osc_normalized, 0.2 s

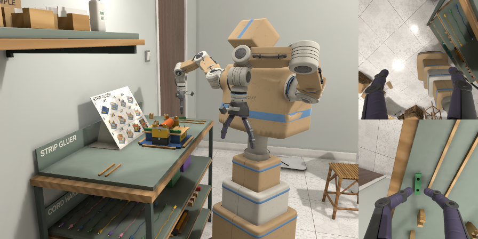R -73 -738 872, 0 1 -100, 61 79 1, 23, tips 0 -20 146, 0 20 146. L 391 219 995, 0 0 -100, 0 -100 0, 126, tips 0 75 146, 0 -74 147. Base. Camera 1231 992 1354, -58 -78 -24, -80 60 -1

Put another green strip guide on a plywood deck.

[-0.001, -0.001, -0.110, 0.000, 0.000, 0.000, 0.64, 0.000, 0.000, 0.000, 0.000, 0.000, 0.000, 0.000, -0.002, 0.000, 0.000, 0.000, 0.000, -1.00, 0.000, 0.000, 0.000, 0.000, 0.000, 0.000, 0.000, 0.000, 0.000]
